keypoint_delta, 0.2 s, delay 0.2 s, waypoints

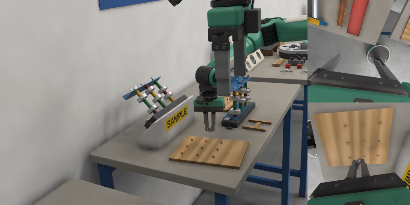R 168 532 1196, 0 100 -1, -95 0 31, 14. L 120 158 555, 0 100 0, 43 0 90, 110. Base. Camera 611, -3 32 95, 99 10 0

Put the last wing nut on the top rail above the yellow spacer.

R542428574490501519516501485 L500500500501500500501500500 B500500500
